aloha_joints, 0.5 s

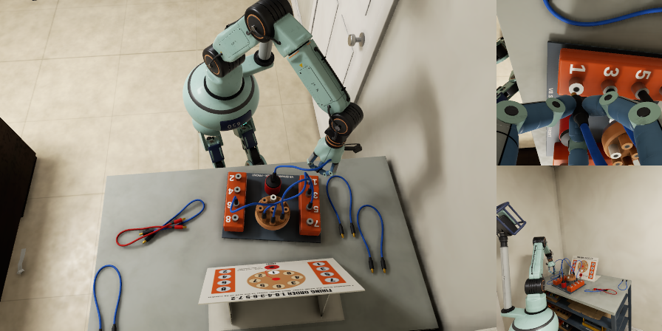R joints -17 23 93 -13 59 76, 488 113 150, 2 -16 -99, 61 -78 13, 7, tips 0 -12 143, 10 6 143, -10 5 143. Torso joints 272. Base. Camera 906 -359 1213, -44 21 -87, 44 90 0
[-0.302, 0.404, 1.624, -0.230, 1.022, 1.333, 0.05, 0.000, -0.012, 0.143, 0.010, 0.006, 0.143, -0.010, 0.005, 0.143, 0.272, 0.000, 0.000, 0.000]

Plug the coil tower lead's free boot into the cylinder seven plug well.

[-0.238, 0.679, 1.115, -0.224, 1.243, 1.836, 0.25, 0.000, 0.019, 0.120, -0.025, -0.015, 0.107, 0.027, -0.014, 0.107, 0.272, 0.000, 0.000, 0.000]
